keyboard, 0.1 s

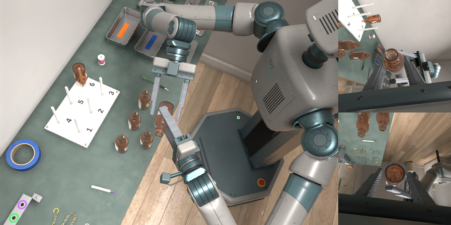R 97 896 425, -13 57 -81, 97 -11 -23, 70. L 91 892 417, -40 17 90, -9 -99 14, 47. Camera 1173, 11 90 43, 99 -12 0

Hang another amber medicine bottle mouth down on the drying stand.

R> x35 L> x12
